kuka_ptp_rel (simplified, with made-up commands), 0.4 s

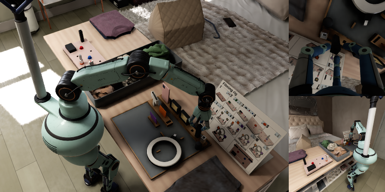R joints 59 56 60 6 61 -130, 333 -562 928, 1 1 -100, 36 93 1, 38, tips 0 -27 146, 23 14 146, -23 13 146. Torso joints 306. Base. Camera -518 -864 2098, 53 42 -74, 62 -79 -1

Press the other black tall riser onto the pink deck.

PTP_REL {A1 -0.01, A2 0.71, A3 -0.30, A4 0.02, A5 -0.30, A6 -0.54}
GRIP(36.5)
SET_thumb({thumb_x 0.0, thumb_y 2.0, thumb_z 0.0})
SET_index({index_x -2.1, index_y -1.0, index_z 0.0})
SET_middle({middle_x 2.1, middle_y -1.0, middle_z 0.0})
